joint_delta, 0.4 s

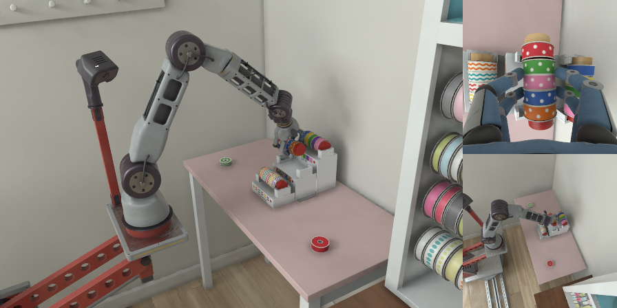R joints 9 22 110 45 35 -53, 896 8 192, 40 35 -85, 89 7 45, 46, tips 19 -31 146, 18 31 146, -18 32 146, -18 -32 146. Torso joints 366. Base. Camera 84 -1174 856, 38 81 -44, 89 -45 -6

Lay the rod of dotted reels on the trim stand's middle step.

R557537503621554352485t500517495i500476492m500474492r500526492 B500500500
